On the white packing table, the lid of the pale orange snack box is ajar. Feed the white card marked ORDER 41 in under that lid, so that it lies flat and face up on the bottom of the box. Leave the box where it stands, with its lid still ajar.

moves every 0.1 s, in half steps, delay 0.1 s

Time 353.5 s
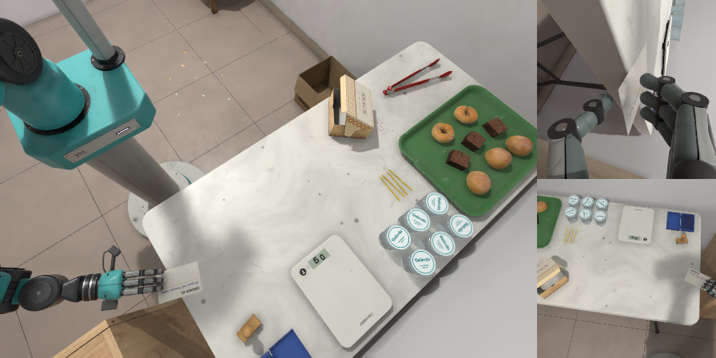C568 R434673248593535510534406504026t500479622i519520623m500520623r481520623

Rt500505500i500496500m500496500r500495500
Rt500505500i500496500m500496500r500495500
Rt500504500i500496500m500496500r500495500
Rt500504500i500496500m500496500r500495500
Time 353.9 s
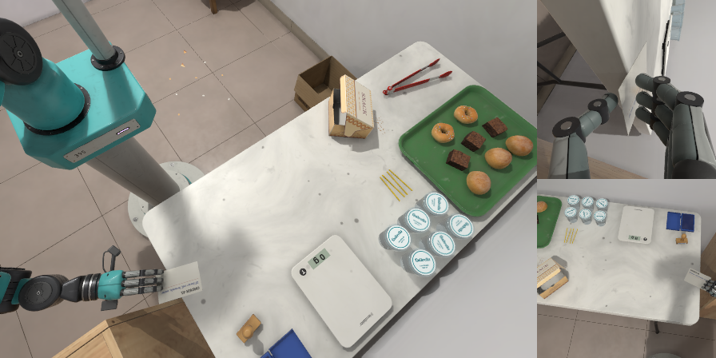C568 R434673248593535510534406504016t500484622i519515623m500515623r481514623

Rt500505500i500496500m500496500r500495500
Ri500496500m500496500r500495500
Rt500505500i500496500m500496500r500495500
Rt500505500i500495500m500495500r500495500
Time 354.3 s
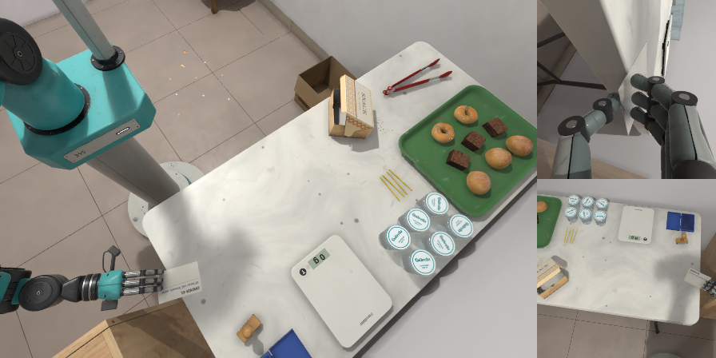C568 R434673248593535510534406504007t500489622i519511623m500511623r481508623

Rt500505500i500495500m500495500r500496500
Rt500499500i500495500m500495500r500499500
Rt500505498i500498499m500498499r500496498
Rt500517491i500493496m500493496r500490495
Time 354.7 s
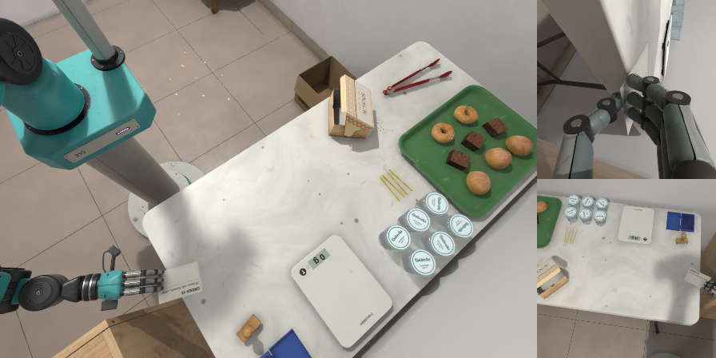C568 R434673248593535510534406504000t500491622i519507624m500506623r481506624

Rt500527482i500489493m500489493r500485492
R500498500t500528480i500487493m500487493r500484491
R500482500t500527481i500486493
R500464500i500487494r500484492
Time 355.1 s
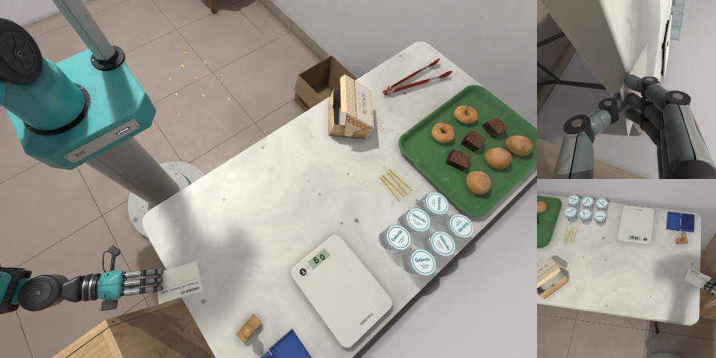C568 R434673248593534510534406504000t500494621i519505622m500505622r481504623

R499444499t500526482
R496432499m500487494
R493432499
R494442497t500524483i500485493m500486493
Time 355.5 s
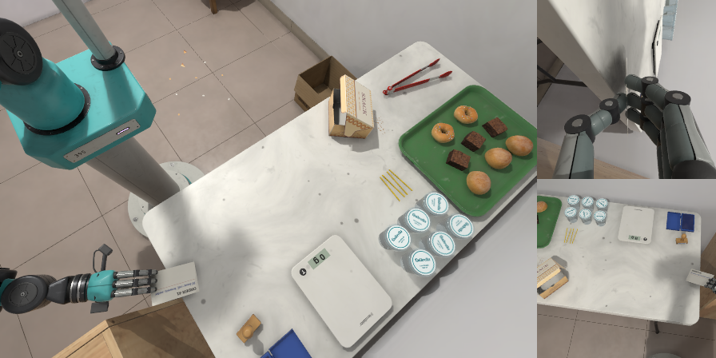C568 R434662248593535510534406504000t500495620i519506622m500505622r481504623

R497466497
hold
hold
R500500500
